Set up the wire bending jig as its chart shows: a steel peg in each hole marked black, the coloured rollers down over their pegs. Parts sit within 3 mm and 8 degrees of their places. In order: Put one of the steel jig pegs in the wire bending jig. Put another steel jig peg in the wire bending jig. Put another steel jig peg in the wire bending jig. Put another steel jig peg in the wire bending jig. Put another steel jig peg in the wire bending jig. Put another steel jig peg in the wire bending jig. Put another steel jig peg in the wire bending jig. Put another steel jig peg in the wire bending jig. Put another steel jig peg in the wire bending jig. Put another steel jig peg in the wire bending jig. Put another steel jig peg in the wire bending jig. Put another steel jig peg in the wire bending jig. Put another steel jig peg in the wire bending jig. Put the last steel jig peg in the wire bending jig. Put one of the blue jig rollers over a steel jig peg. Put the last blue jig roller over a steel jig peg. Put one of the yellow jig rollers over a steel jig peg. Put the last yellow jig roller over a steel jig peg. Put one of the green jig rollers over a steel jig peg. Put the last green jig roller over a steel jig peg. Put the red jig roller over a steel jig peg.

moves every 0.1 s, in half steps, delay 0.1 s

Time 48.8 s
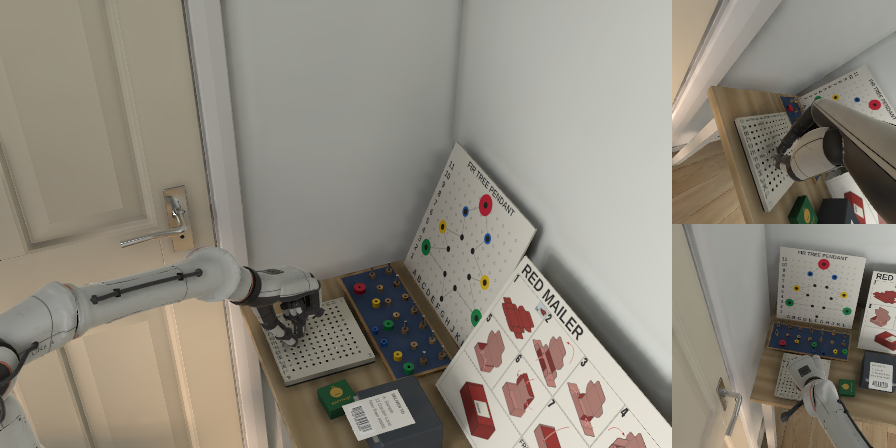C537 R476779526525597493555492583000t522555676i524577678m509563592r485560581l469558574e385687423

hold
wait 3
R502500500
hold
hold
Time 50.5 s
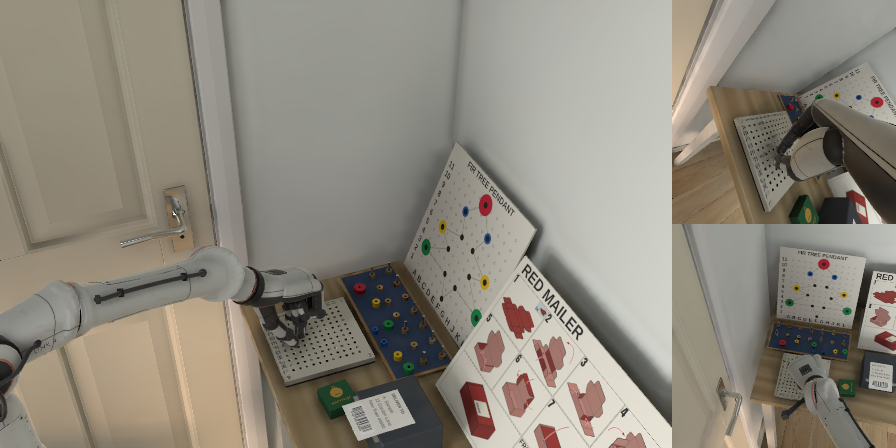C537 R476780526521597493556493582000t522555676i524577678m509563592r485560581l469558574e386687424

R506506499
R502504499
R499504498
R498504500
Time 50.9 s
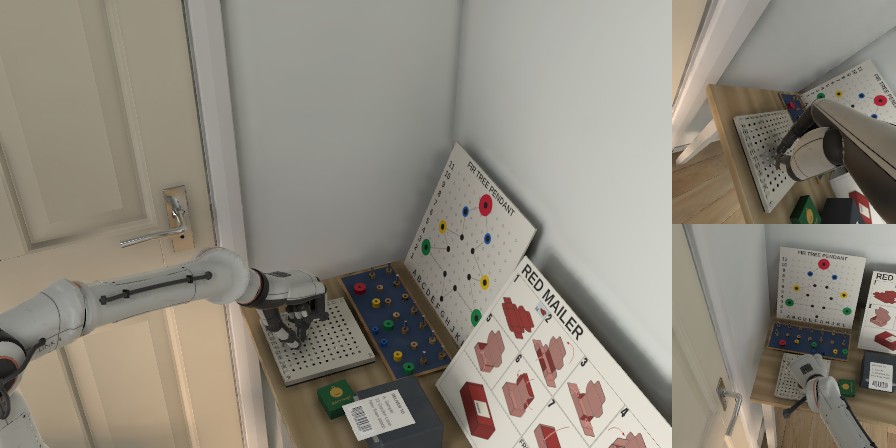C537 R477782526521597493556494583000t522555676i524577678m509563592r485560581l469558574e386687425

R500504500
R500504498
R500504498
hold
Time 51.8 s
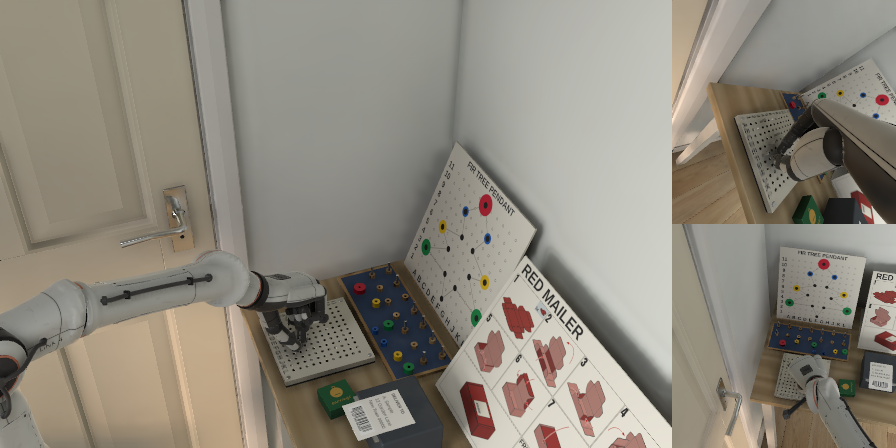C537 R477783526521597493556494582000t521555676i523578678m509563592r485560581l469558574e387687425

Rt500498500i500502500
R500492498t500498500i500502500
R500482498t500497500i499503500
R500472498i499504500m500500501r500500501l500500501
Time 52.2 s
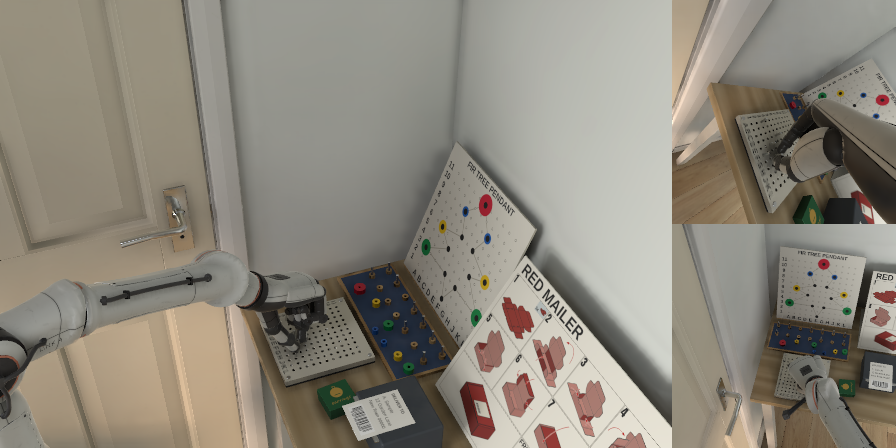C537 R477782526521597493556493583000t521553676i523579678m509563592r485560581l469558574e386687424

R502470499m500497505r500498506l500498505
R516472504t500499500m500497506r500499506l500499505
R533476508500504500500t500499500m500497506r500499503l500500505
R557488512500506500500i500501500m500500503r500500503l500501504
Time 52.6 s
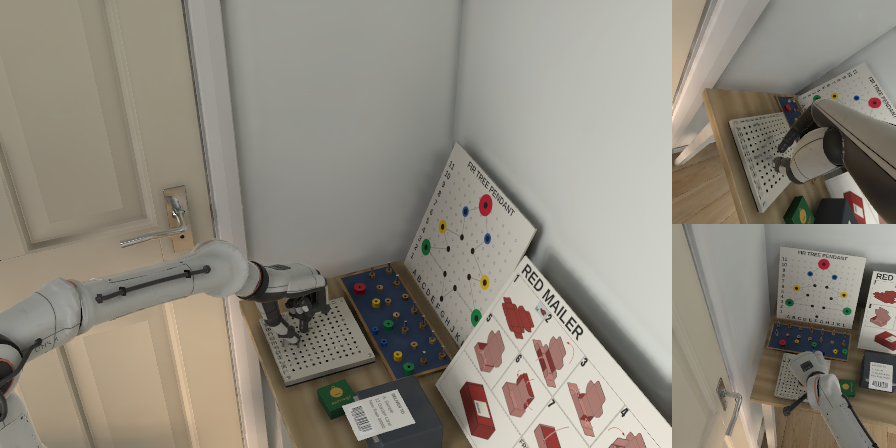C537 R479776526521597493556493582000t521550676i523582678m509560597r485558587l469557579e387687426

R574496516500508498500m500500503r500501504l501500502
R586500519499508498500m500500503r500501504l501500502
R590500520499508496500m500500503r500500503l501499501
R590500520501508496500m500501503r500499502l500499502
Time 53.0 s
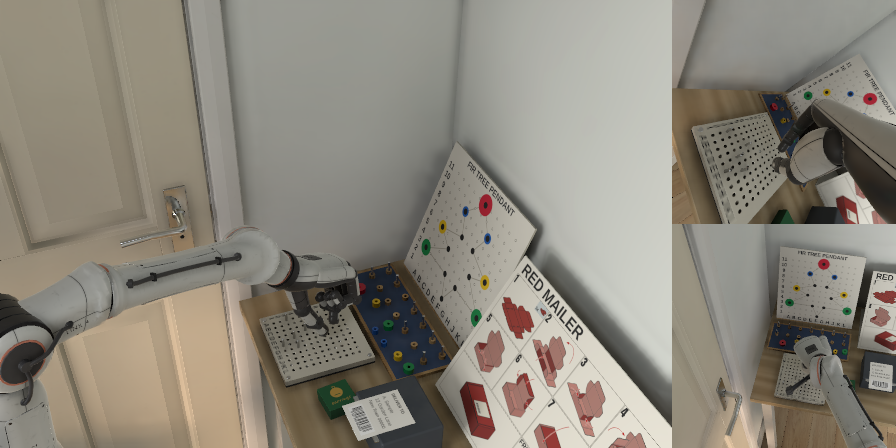C537 R498775531521597491562494578000t521550676i523583678m509560602r486559591l469557582e398688437

R590498520501510496500r500499502
R592498520501510494500m500501502r500499502l501499501
R590498520501508494500m500501502l501499501
R574500516501506494500
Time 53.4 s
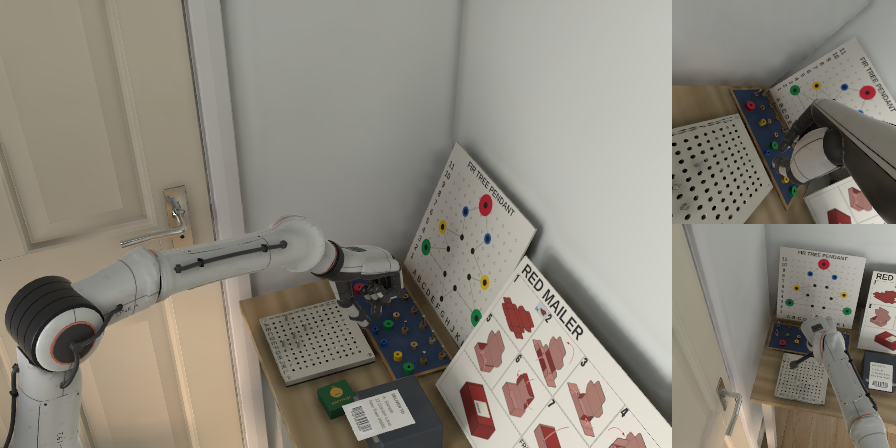C537 R518775536521597489567494574001t521550676i523583678m509561604r486557594l469556584e411692447

R559500512501506494500
R537504507
R518506502501502496500
R506504501
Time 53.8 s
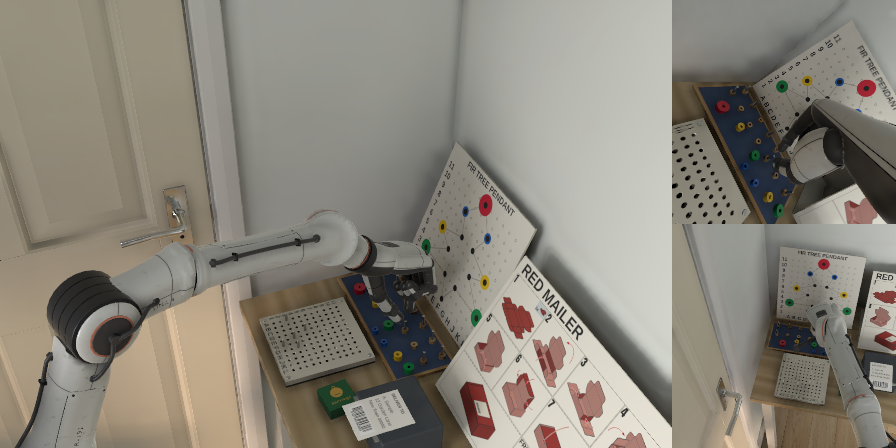C537 R528776537522597488569493572001t521550676i523583678m509561605r486557594l470555584e417695452

R500500500
hold
hold
hold
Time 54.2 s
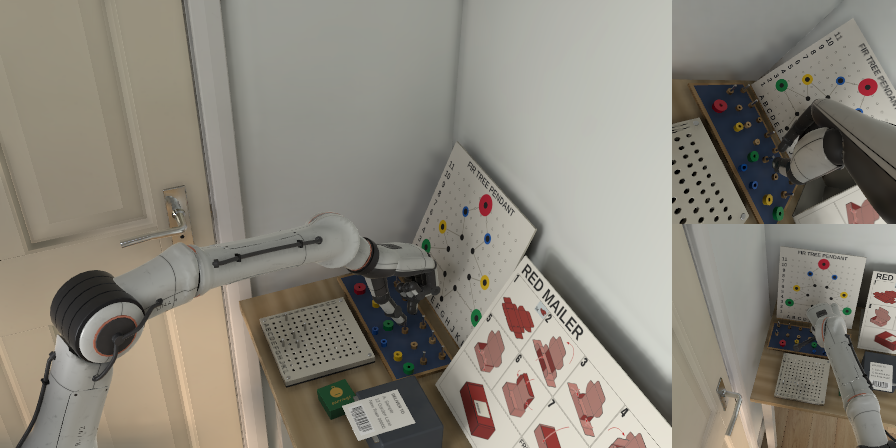C537 R528777538523597489569492572001t521550676i523583678m509561605r486557594l470555584e417695452

hold
hold
R498496500
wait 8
R499510498
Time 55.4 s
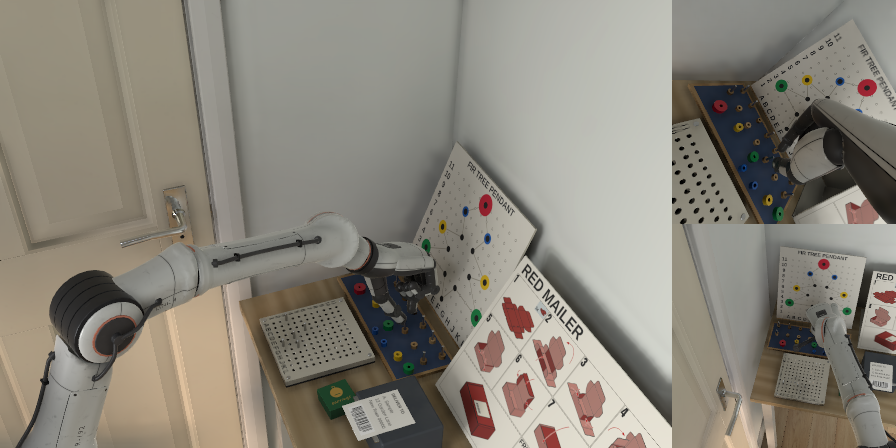C537 R528776538523597489569492572001t521550676i523583678m509561605r486557594l470555584e417695452

R499520498
R499522498
R499516498t500502500i500499500
R499514498t500504500i500497500
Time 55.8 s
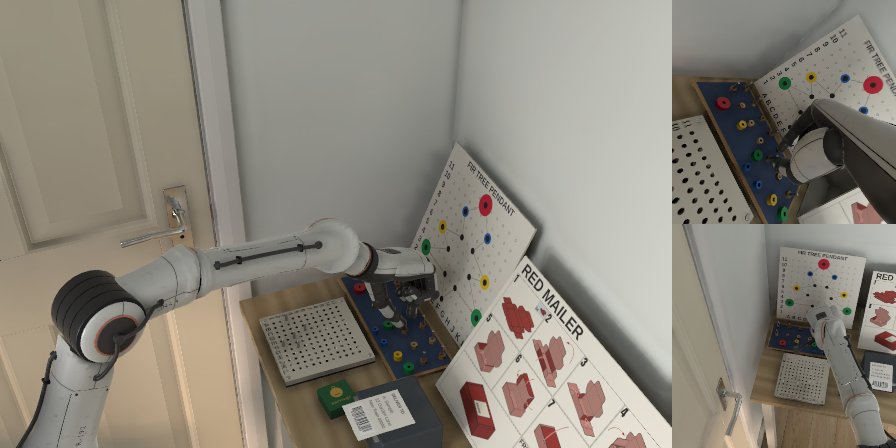C537 R528780538523597489569492572001t521550676i523583678m509561605r486557594l470555584e417695452

R499510498
Rt500504500i500496500
Rt500503500i500496500
Rt500503500
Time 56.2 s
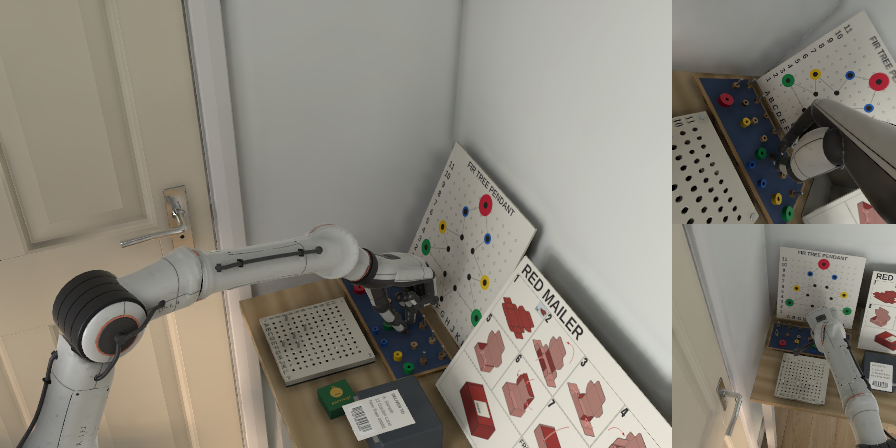C537 R528782537523597489569492572000t521554676i523580678m509561605r486557594l470555584e417695452

Rt500499500i500500499
Rt500503499i500497499m500500499r500500499l501500499
Rt501505498i501495498m500500495r500500496l501501496
Rt501506498
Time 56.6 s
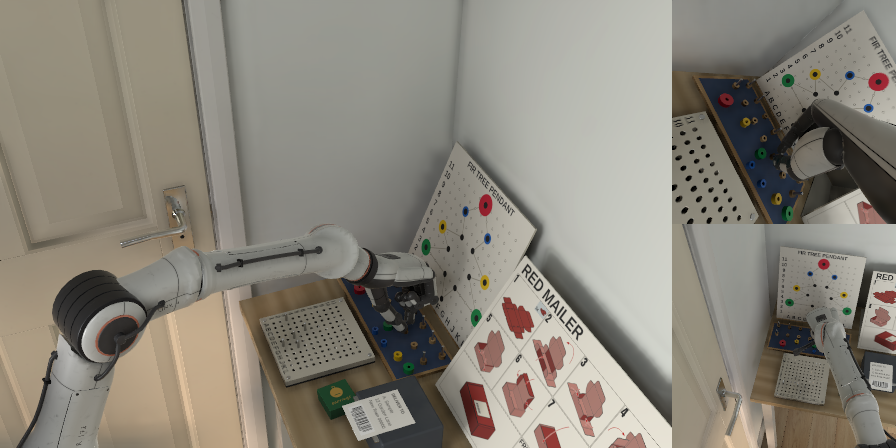C537 R528782537523597489569492572000t521555676i523579678m509561604r486557593l470556584e417695452

R500492500m500500495r500500496l501501496
R500484500m500500495r500500496l501501497
R498476500r500501496l500501497
R495472497m500500496r500501496l500501497
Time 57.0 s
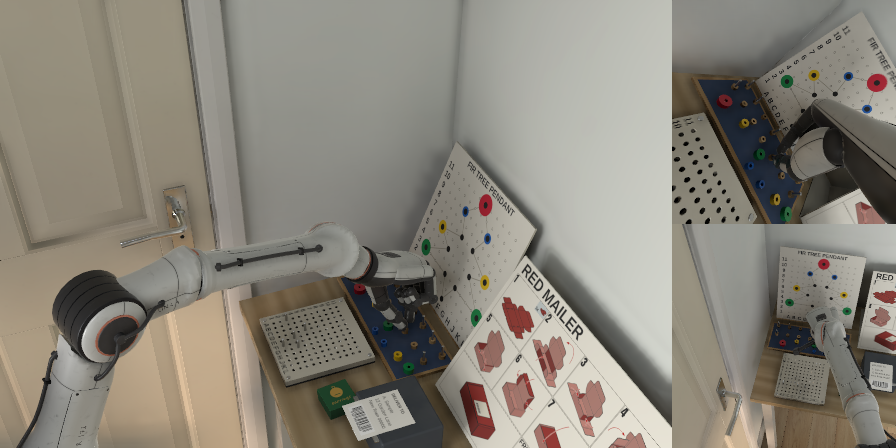C537 R528780538523597489569492572000t522556676i523578677m509562597r486557587l470557578e417695452

R484472490m500500496r500501496l500501497
R467476482
R445486472m500501497r500501497l500501498
R428494464
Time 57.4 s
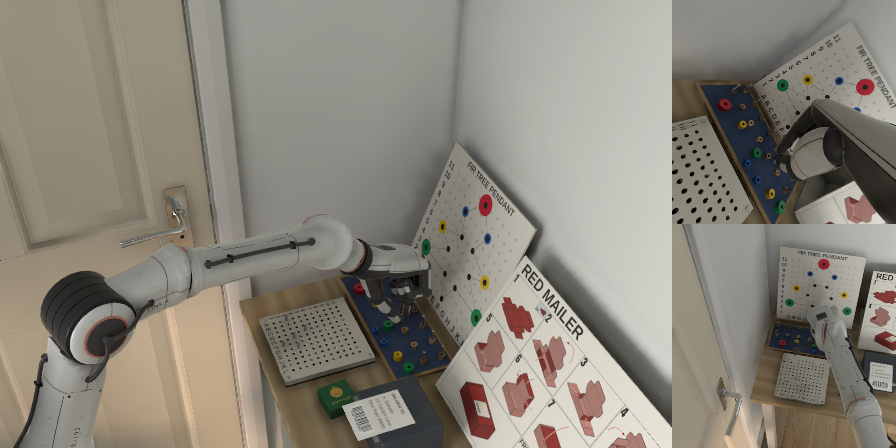C537 R521775534524597489569491572000t522556676i523578677m509562593r486558583l469558575e411692447

R418498457r499502498
R416498457
R412500456
R410500454
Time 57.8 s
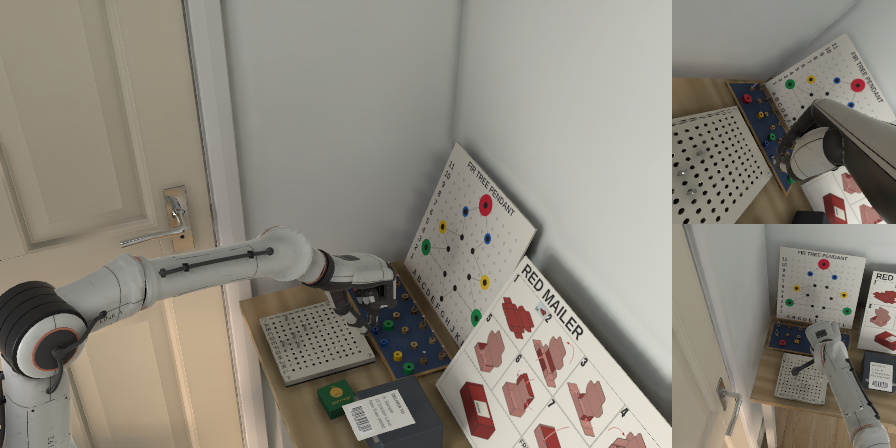C537 R505775526525596490569490572000t522556676i523578677m509563592r485560581l469559574e396688434

R414498454
R418500457
R428508464
R445514472
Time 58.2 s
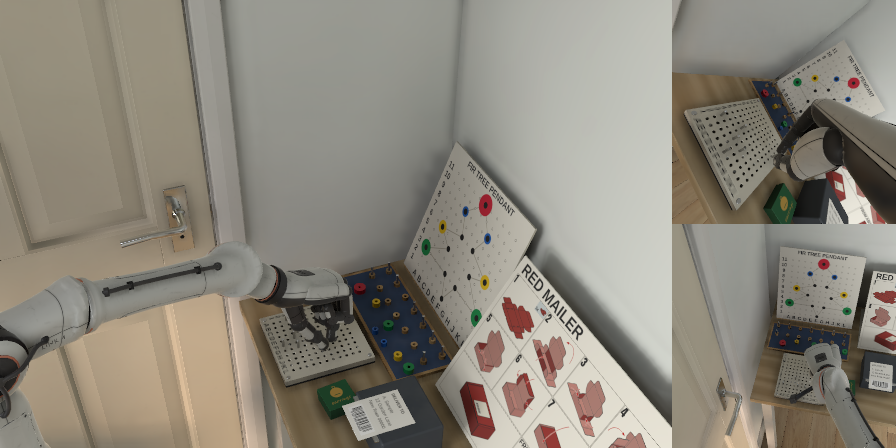C537 R486775517525596490569490572000t522556676i523578677m509563592r485560581l469559574e383688421

R469518484
R489520493
R498512500
hold
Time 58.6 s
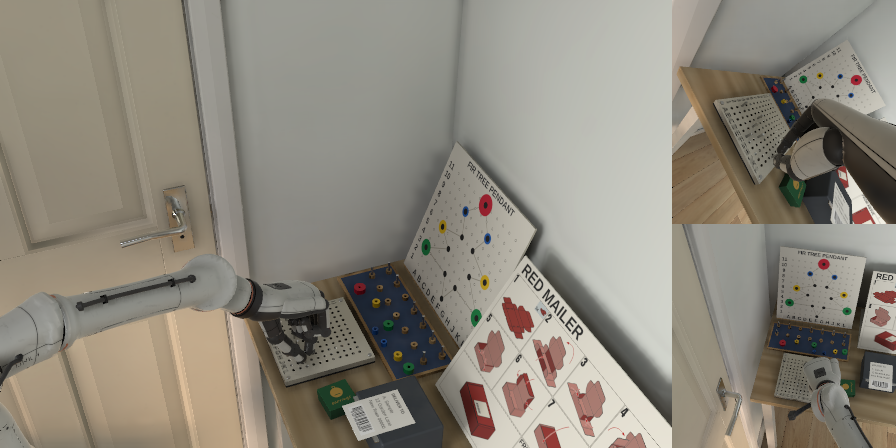C537 R480779514524596489569491572000t522556676i523578677m509563592r485560581l469559574e381688419

hold
hold
R500500498
hold
hold
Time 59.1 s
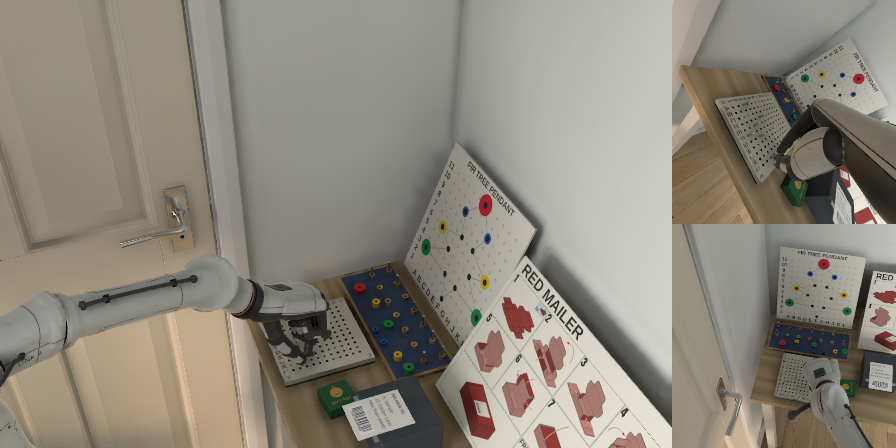C537 R480779514523597489569492572000t522556676i523578677m509563592r485560581l469559574e381688419

hold
hold
hold
R500500500
hold
hold
R500500498
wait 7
R502502499501500504500
R502504499502500507500
R504504499
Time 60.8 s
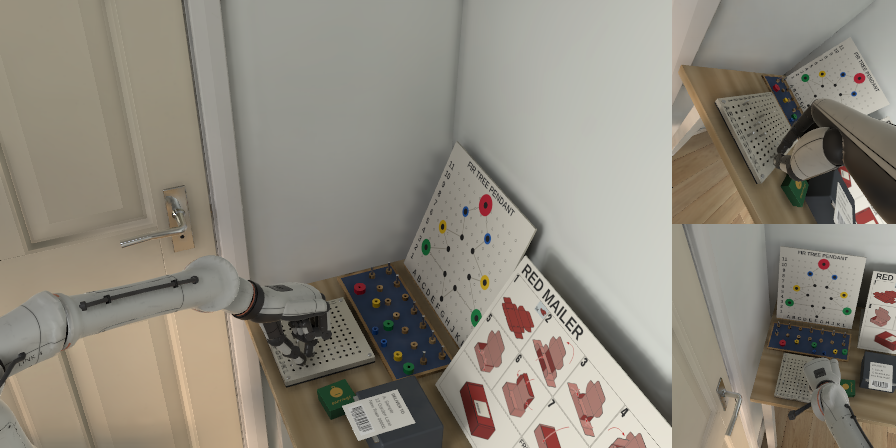C537 R481780513521597489569493572000t522556676i523578677m509563592r485560581l469559574e382688420

R504504499
R504504499
R502504499
R500504500
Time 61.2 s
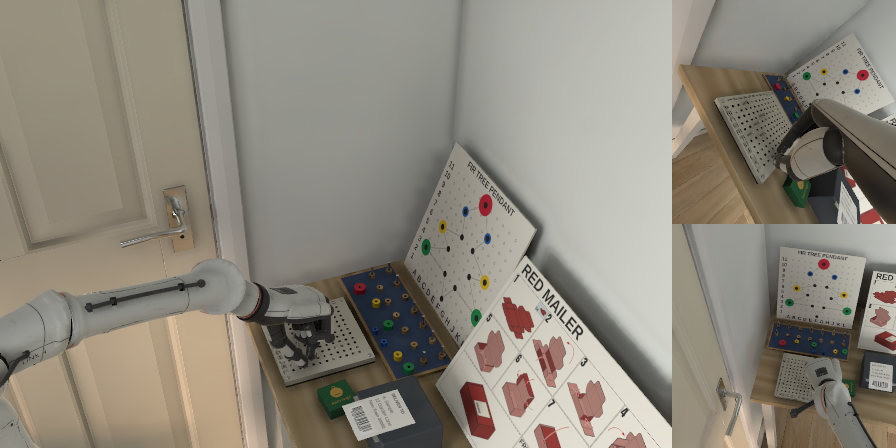C537 R481781513520597490569493572000t522556676i523578677m509563592r485560581l469559574e382688421

R498504500
R499504498
R500504498
hold
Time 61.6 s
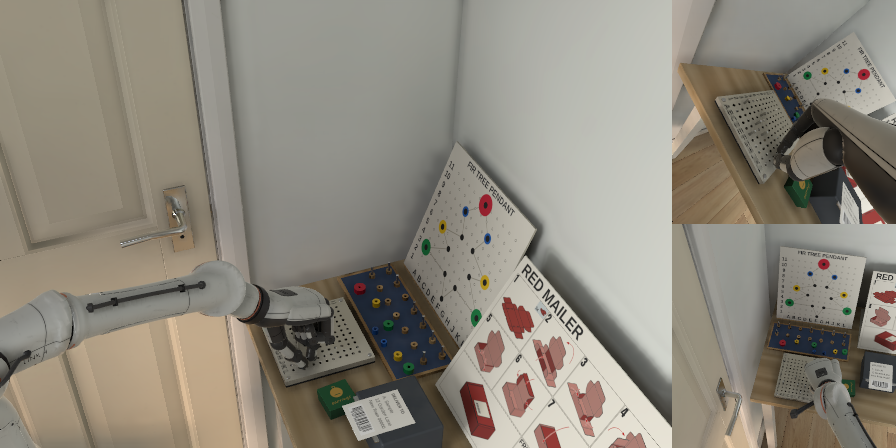C537 R481782513521597490569493572000t522556676i523578677m509563592r485560581l469559574e383688421

hold
hold
R498500500t500503499i500498499
R498502500t500501500i500499500
Rt500499500i500501500
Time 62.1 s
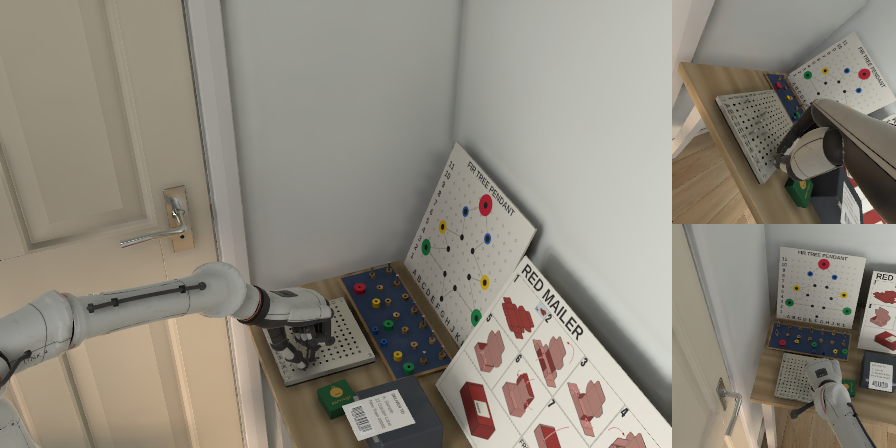C537 R481782514521597490569493572000t522556676i523578677m509563592r485560581l469559574e383688421

Rt500498500i500502500
R500490498t500498500i500502500
R500482498t500497500i499503500
R500474500t500497500m500500502r500499502l500499502
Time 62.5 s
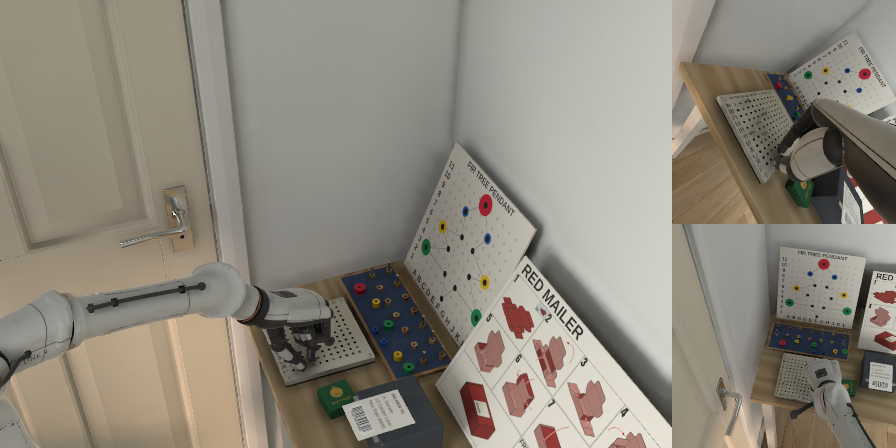C537 R481781513521597490569493572000t521553676i523580678m509563592r485560581l469559574e382688420

R504470501m500501505l501497504
R518470509t500498500i500502500m499500506r501496505l500499503
R539476518m499501506r500499508l501497505
R563488530i500501501m500500503r500499507
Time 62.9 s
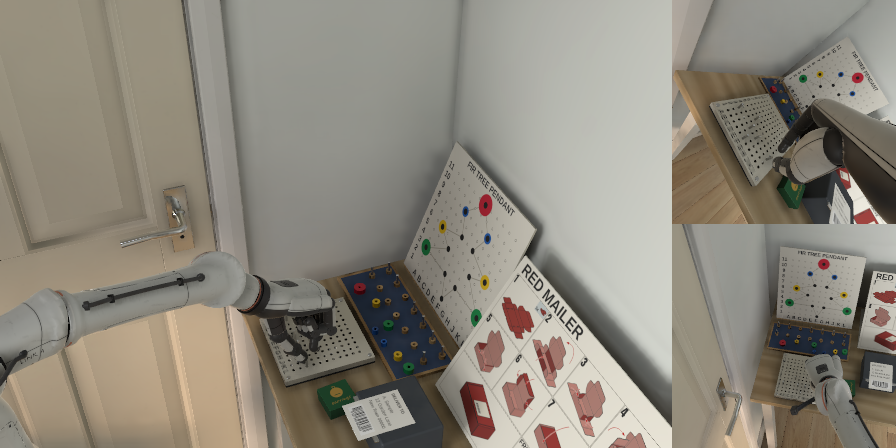C537 R484775515521597490569493572001t521550676i523583677m509563597r486557586l469557578e384687423

R581496538m500500503r500501505l501498504
R592500545500500498500m500500503r500500503
R598500546501500496500m500500503r500500503l501500502
R598500546m500500503l501501502
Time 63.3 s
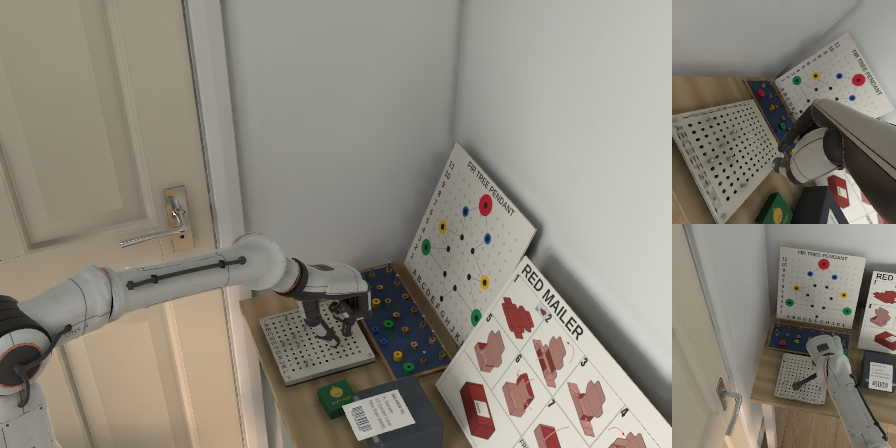C537 R502775524520597489569494572002t521550676i523583679m509563601r486557592l470555582e399688437

R600498547501500494500
R598498546m500499502
R594498544l500500501
R581500538501500494500m500499502
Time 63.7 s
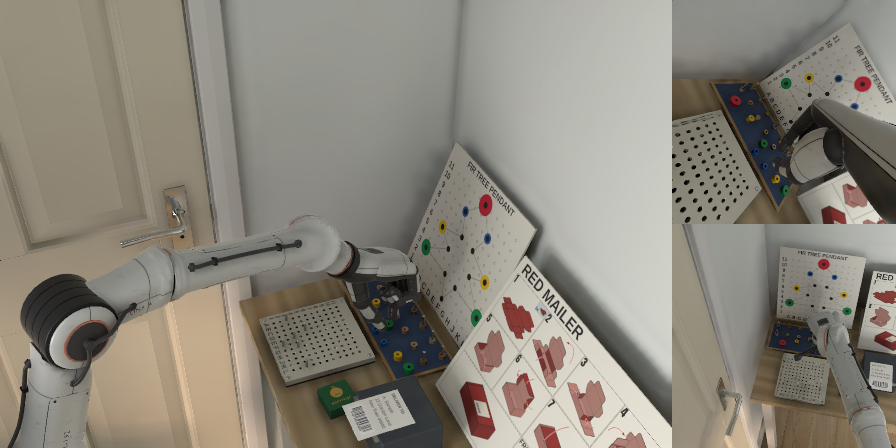C537 R524775534521597488569494572002t521550676i523583679m509563604r486557594l470555584e416694450

R565500530
R541504518
R521508507
R508504502
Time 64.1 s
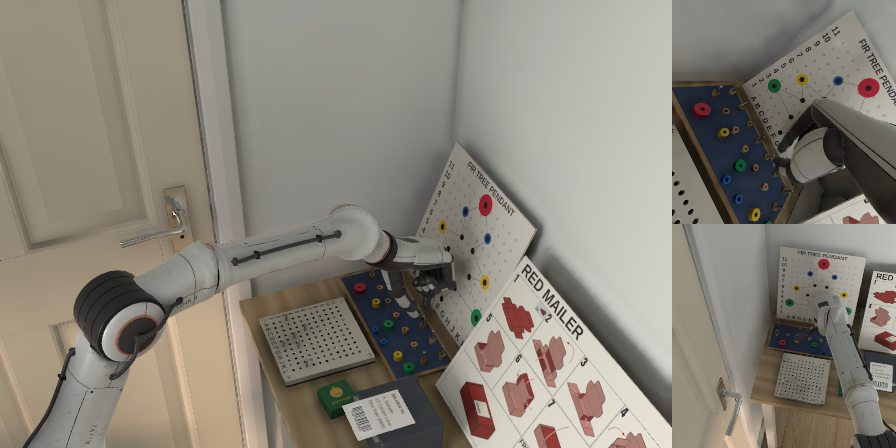C537 R537776540522597488569493572002t521550676i523583679m509562606r486557594l470555585e424699456

hold
R498498500
hold
hold
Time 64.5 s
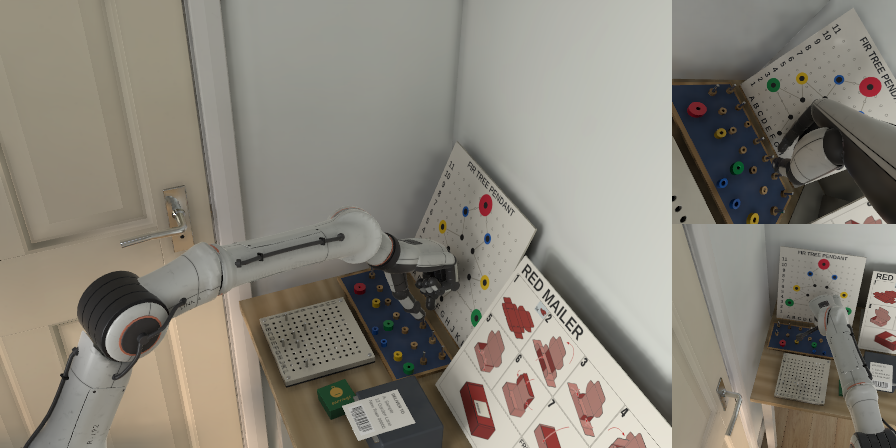C537 R537777541523597489569492572002t521550676i523583679m509562606r486557594l470555585e424699456

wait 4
R498496500
hold
hold
R499498498
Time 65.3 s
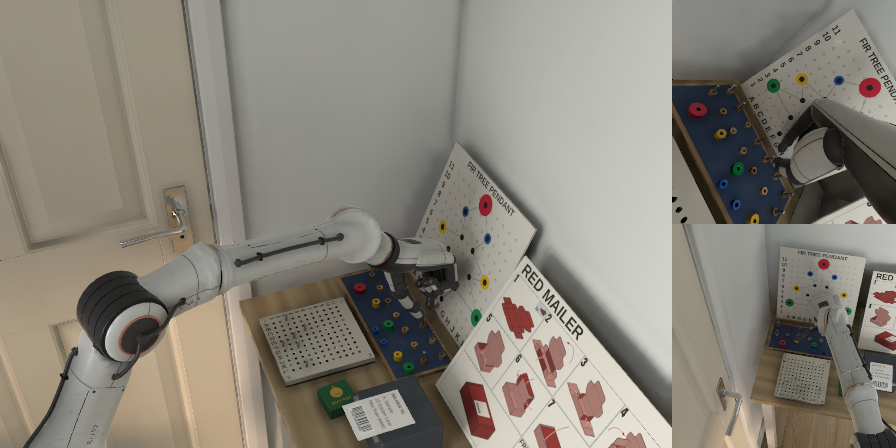C537 R537776541523597489569492572002t521550676i523583679m509562606r486557594l470555585e424699456

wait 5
R498508500
R496520499
R498524500
R498518500t500501501i500496500
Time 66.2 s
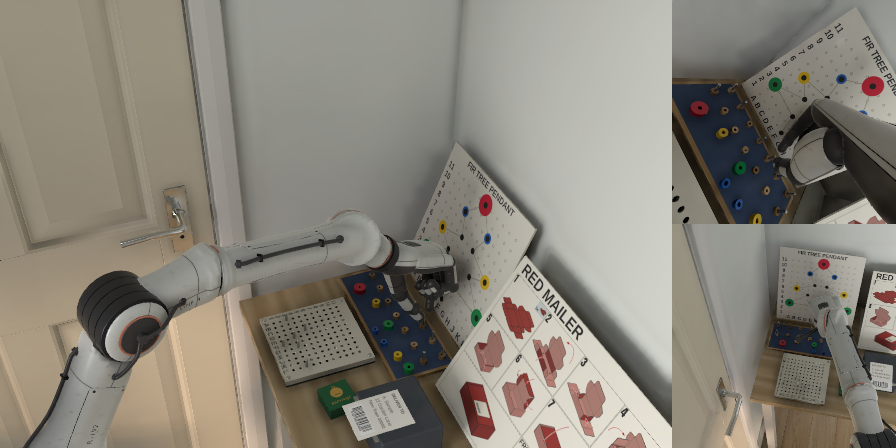C537 R537780541523597489569492572002t521550676i523583679m509562606r486557594l470555585e424699456

R498512500t500503501i500494500
R499508498t500504500i500493499
R500504498t500506500i501493500
Rt500506500
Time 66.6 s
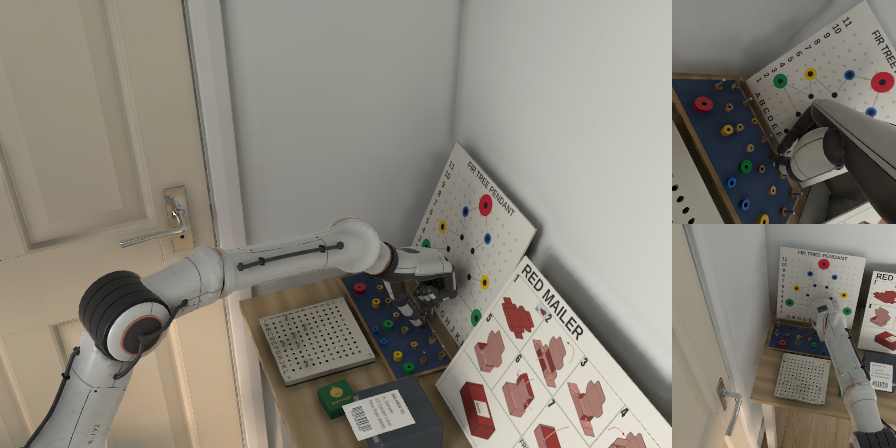C537 R537782541523597489569492572000t521553677i523577679m509562606r486557594l470555585e424700457

Rt500502499i500497499m500500499
Rt501505498i501493497m500500496r500501497l500501497
Rt501507497i501495497m500499495r500500496l501501496
Ri500498498m500500495r500500496
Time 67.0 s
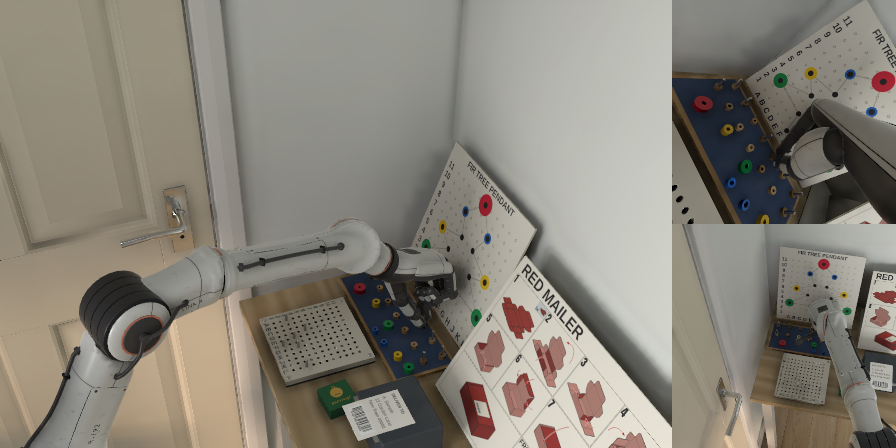C537 R537782541523597489569492572000t521552677i524573678m509562603r486557593l469556583e424700457

Rt501506498i500499499l501500498
Rt500500501i500497500m500500501r500500501l500500501
Rt500497501i501494499m500500503r500500502l499500502
Rt500496501i500498500
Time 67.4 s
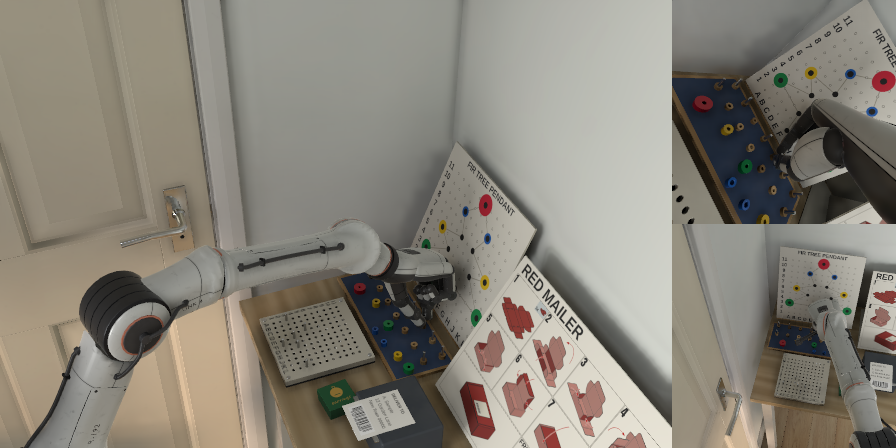C537 R537782541523597489569492572000t521553677i523577679m509562601r486557591l470556581e424700457

Rt500497500
Rt500497500i500502501
Rt500495499i499506500m500500501r500500501
Ri499508499m500500502l501499501
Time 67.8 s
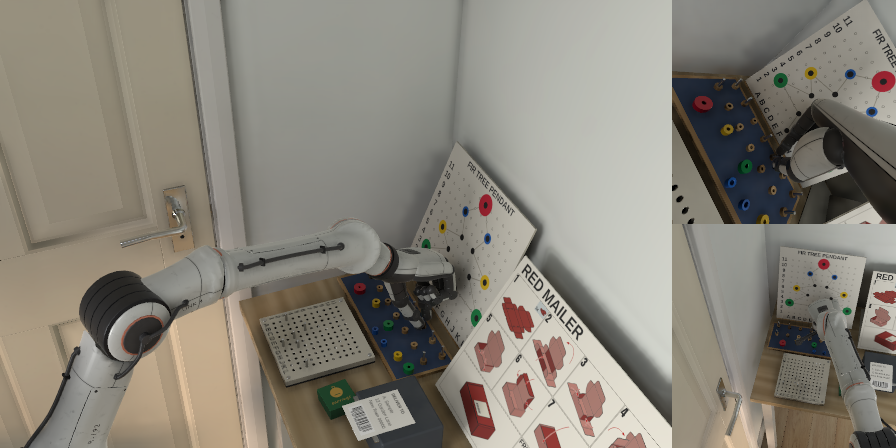C537 R537782541523597489569492572000t521548677i523576679m509562603r486557592l469556583e424700457

Rt500499499i499507499r500500501
Rt500503500i499506499m500500502r500500501l501500502
Rt501504500i500503500
Ri500501500
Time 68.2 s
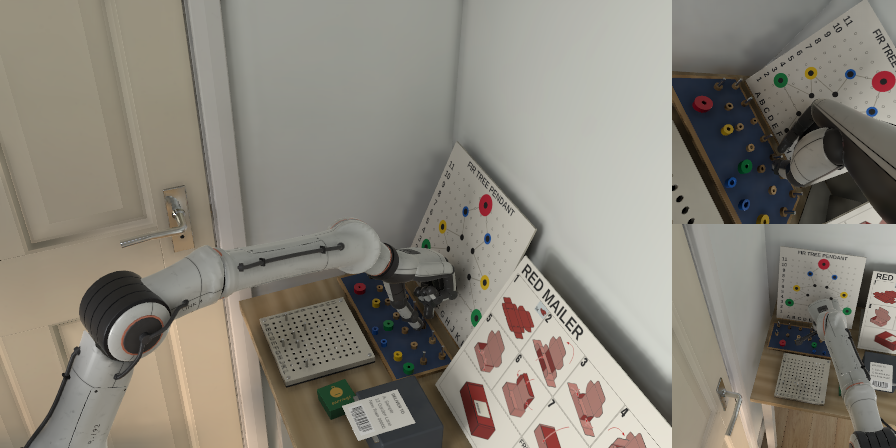C537 R537782541523597489569492572003t521548677i522583678m509562605r486557593l470556584e424700457

Rt500503500i500496500
Rt500505500i500495500
Rt500505500i501494500
Rt500505500i501494500
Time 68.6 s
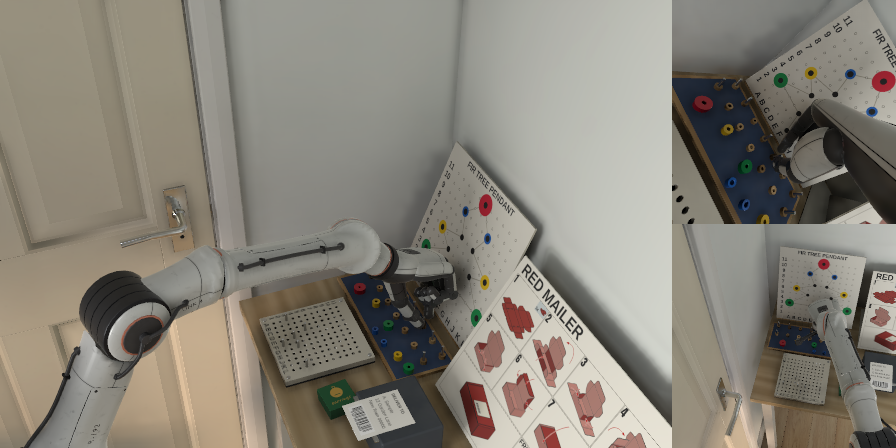C537 R537782541523597489569492572000t521553677i523579679m509562606r486557594l470556585e424700457

Rt500505500i501495500
Rt500502499i500496499
Rt501506498i501493497m500500496r500501497l500500497
Rm500499495r500500496l501500496
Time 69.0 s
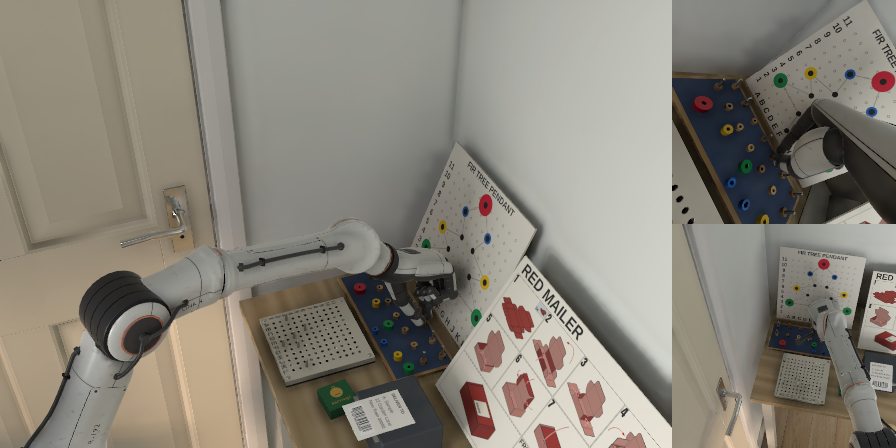C537 R537782541523597489569492572000t521554677i523577679m509562605r486557594l470556585e424700457

Rt501509498i501492498r500500496
Rm500500495r500500496l501501496
Rm500500495r500500496
Rt501507498r500500496l500501497
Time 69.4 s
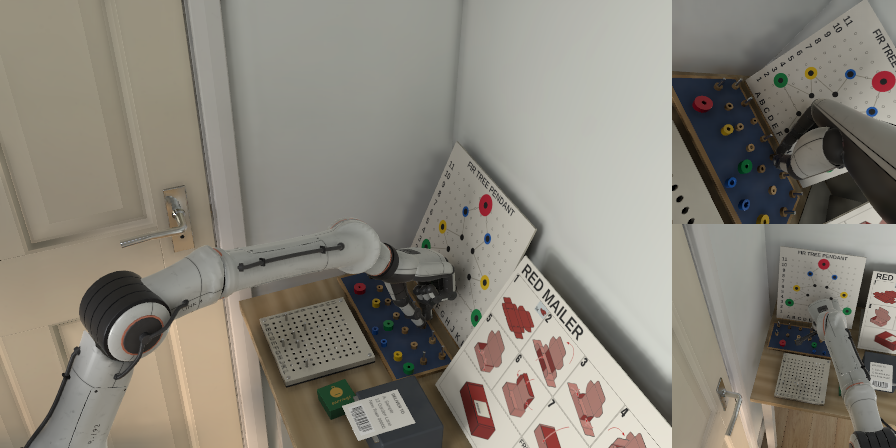C537 R537782541523597489569492572000t521555677i523577679m509562598r486557587l470557579e424700457

Rm500500496r499501496l500501497
Rt501506498i501494498r500501498
Rt500502499i500498499m500501500r500500501l500500501
Rt500499500i500501500m500500503
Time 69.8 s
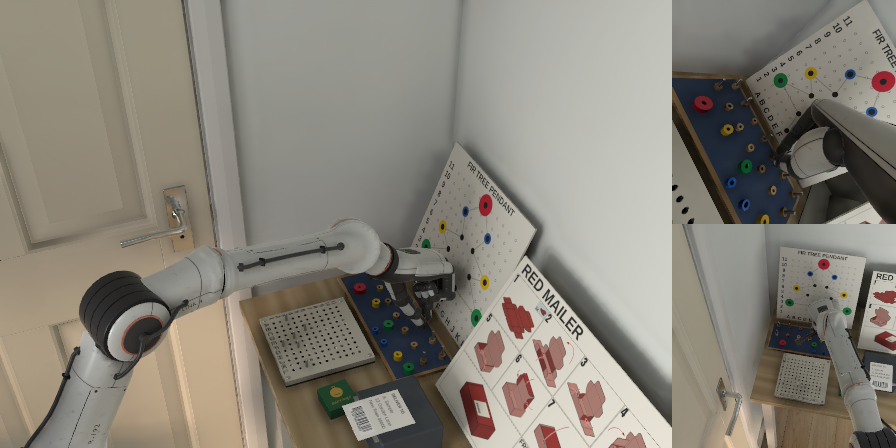C537 R537782541523597489569492572000t521555677i523576679m509562594r486558584l470558576e424700457

Rt500499500i500501500
Rt500498500i500502500r500500501
Rt500498500i499502500
Rt500495500i499507500m500500501r500500502l501499501
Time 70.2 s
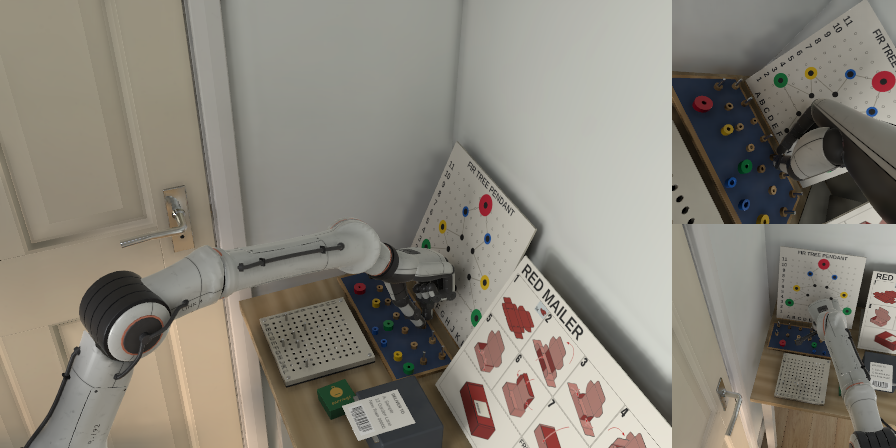C537 R537782541523597489569492572000t521553677i523578679m509562597r486557586l469557578e424700457

R499498498m500500503r500500503l500500502
Rt501498500i500504499m500499505r499501504l500500502
Ri500501499m500499505r499500503l500500502
Rt500505500i500494500m500500505r500500505l501498505
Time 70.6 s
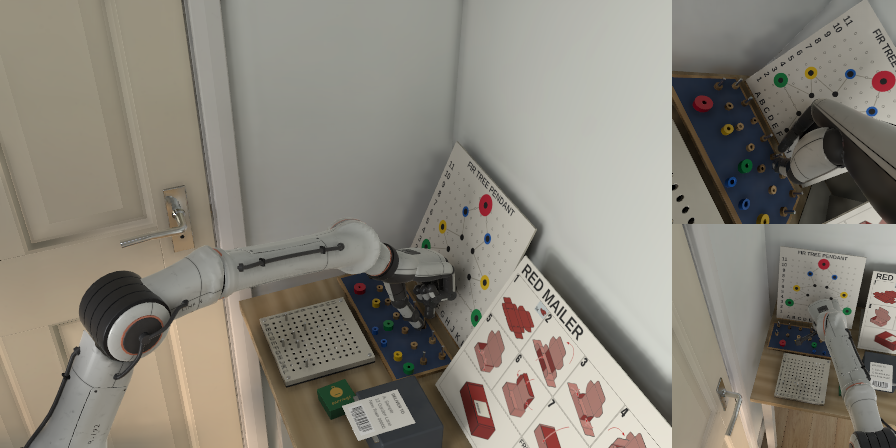C537 R537782541523597489569492572002t521549677i523583678m509561602r486558590l469557580e424700457

Rt500507499i500495500
Ri501494500r500500502
Rt500505500i501494500
Rt500499500i500498500
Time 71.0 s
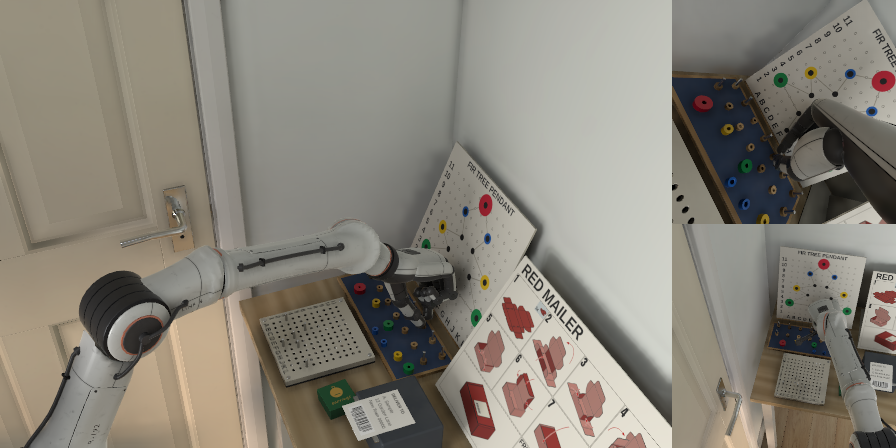C537 R537782541523597489569492572000t521554676i523579679m509561605r486557594l470555585e424700457

Rt500503499i501495498m500500499r500500498l500501499
Rt501506498i501494497m500499495r500500496l501500496
Rt501507498r500500496l501501496
Rt501508498i501494498m500500495r500500496l501501496
